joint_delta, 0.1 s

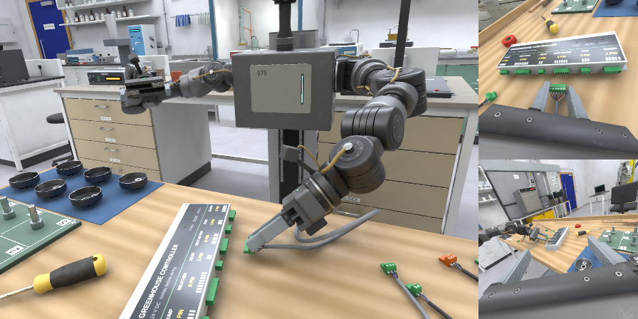R joints 24 74 2 141 -36 -15 -76, 494 -293 215, 81 58 -7, 58 -82 -3, 110. L joints 92 18 -102 42 -28 35 -131, 812 114 33, 41 -72 -55, -90 -21 -39, 32. Torso joints 599. Camera 1236 259 356, -87 -34 -37, -34 94 -6

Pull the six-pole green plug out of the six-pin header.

R497500503499501501499500 L509478481461472536520484
